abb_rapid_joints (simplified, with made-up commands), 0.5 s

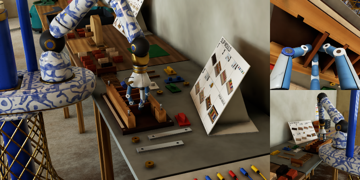R joints 10 40 -35 110 28 43 -158, 389 -261 915, -8 1 -100, -13 99 2, 17, tips 0 -17 146, 13 8 146, -13 8 146. Torso joints 594. Base. Camera 174 -1885 1638, 12 92 -37, 99 -15 -7
MoveAbsJ [9.7,40.0,-34.5,110.3,28.2,42.7,-157.7], v10, fine, tool0;
g_MoveTo 16.6;
Set_thumb [0.0,-17.4,145.8];
Set_index [13.5,8.1,146.2];
Set_middle [-13.4,8.2,146.4];
Set_torso [594.2];
Set_base [0.0,0.0,0.0];

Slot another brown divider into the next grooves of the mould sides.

MoveAbsJ [9.8,40.0,-34.5,110.3,28.2,42.8,-157.8], v10, fine, tool0;
g_MoveTo 22.4;
Set_thumb [0.0,-29.2,147.2];
Set_index [14.5,5.1,145.7];
Set_middle [-12.4,5.2,145.9];
Set_base [-0.1,-0.1,0.0];
